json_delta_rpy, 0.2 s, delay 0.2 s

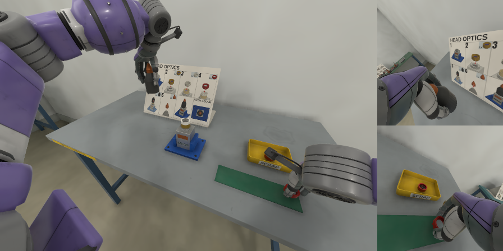R 502 -108 861, 0 0 -100, 92 -39 0, 28, tips 14 26 124, 21 68 125, 4 70 125, -12 63 122. L 553 454 1068, 0 0 -100, -23 -97 0, 46, tips 14 -16 124, 21 -77 125, 4 -77 125, -12 -70 122. Base. Camera 187 46 1226, 68 43 -59, 53 -85 0

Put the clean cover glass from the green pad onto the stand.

{"right": {"position": {"x": 1.3, "y": 31.9, "z": 32.6}, "rotation": {"roll": 0.0, "pitch": -0.1, "yaw": 6.3}, "grip": 0.14}, "left": {"grip": 0.32}}
